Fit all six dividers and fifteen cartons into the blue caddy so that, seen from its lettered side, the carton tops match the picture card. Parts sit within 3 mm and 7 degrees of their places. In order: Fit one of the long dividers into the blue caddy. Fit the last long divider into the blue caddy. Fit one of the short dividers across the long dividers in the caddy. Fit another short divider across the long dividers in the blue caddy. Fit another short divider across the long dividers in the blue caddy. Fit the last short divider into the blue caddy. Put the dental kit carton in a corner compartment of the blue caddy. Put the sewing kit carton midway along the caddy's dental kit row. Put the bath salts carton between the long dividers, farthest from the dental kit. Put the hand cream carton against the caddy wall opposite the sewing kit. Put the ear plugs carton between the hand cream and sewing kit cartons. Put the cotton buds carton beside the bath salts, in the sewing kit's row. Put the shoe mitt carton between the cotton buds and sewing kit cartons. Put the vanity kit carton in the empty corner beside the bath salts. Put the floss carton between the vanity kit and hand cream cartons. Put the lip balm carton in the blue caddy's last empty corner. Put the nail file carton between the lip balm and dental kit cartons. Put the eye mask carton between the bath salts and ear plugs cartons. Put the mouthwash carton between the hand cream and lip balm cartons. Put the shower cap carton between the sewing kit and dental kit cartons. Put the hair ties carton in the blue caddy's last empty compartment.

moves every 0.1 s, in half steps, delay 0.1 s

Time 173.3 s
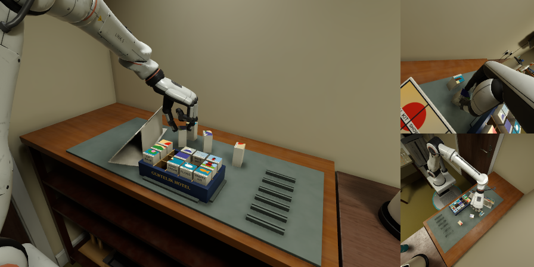C527 R488586431505600501599495516015t522541676i522593678m509561605r486557594l470555585e443488324

Rt500503499i500496499m500501499r500500499l500500499
Rt500506498i500493498m500500496r500501496l501501497
R501496498t500509497i501490497m500499495r500500496l501501496
R501484498i501491498m500500495r500500496
R501468496m500500495r500500496l501501496
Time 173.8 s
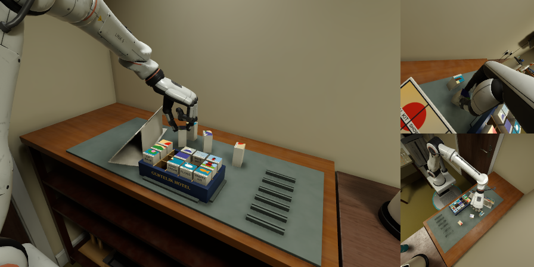C527 R488586431505600501599495516011t521543676i522590678m509562602r486557591l470556582e443488324

R504444484500494500500t501509498m500500495r500500496
R510426470501486502500m500500496r500501496l501501497
R519420444503474503500m500500496r500501496l500501497
R525432423504462505500m500500496r500501496l500501497
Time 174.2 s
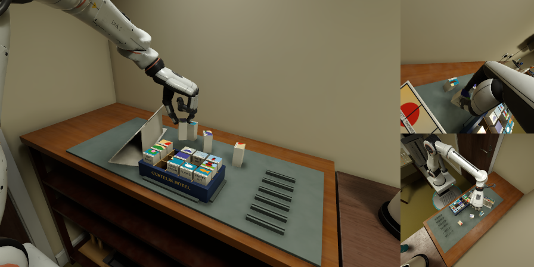C527 R489575428505600501598495521011t521543676i522590678m510562596r486557586l470557578e443484317

R529450410502456508500m500500496r500501496l500501497
R530468401503452510500m500501496r499501497l500501497
R532484405503454510500
R527492418502462508500m500502498r499502498l500501498
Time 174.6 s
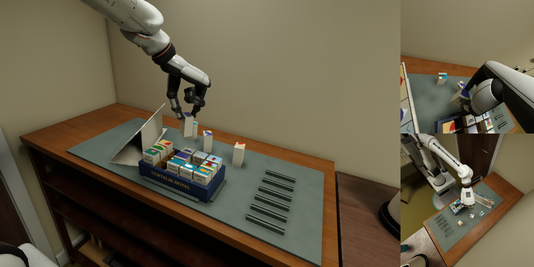C527 R494565410499600503586499551011t521543676i522590678m510562592r486558582l469559574e442477290

R525498430500466506500
R522498435499468504500
R523498437499468504500
R523498437499468504500
